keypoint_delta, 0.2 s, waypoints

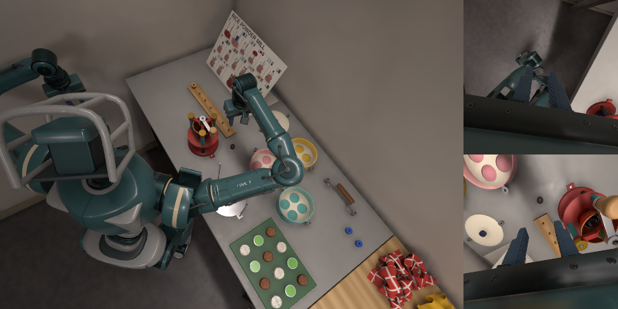R 94 792 522, 0 100 0, -95 0 -32, 42. L -505 789 556, 0 100 0, 84 0 54, 25. Base. Camera 1020, 8 90 43, 100 -9 0

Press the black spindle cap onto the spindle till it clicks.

R502556502499499498498499501 L500500500501500500501500500 B500500500
